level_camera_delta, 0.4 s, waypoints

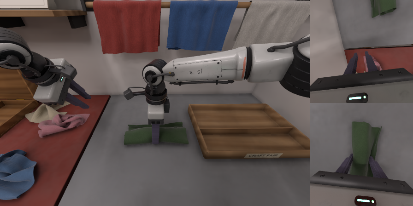R 3 395 322, 0 100 -1, 0 1 100, 64. L -271 283 387, 8 86 50, 0 50 -87, 30. Base. Camera 413, 0 60 80, 100 0 0

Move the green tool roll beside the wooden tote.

R500500502500500500496 L500500500 B500500500
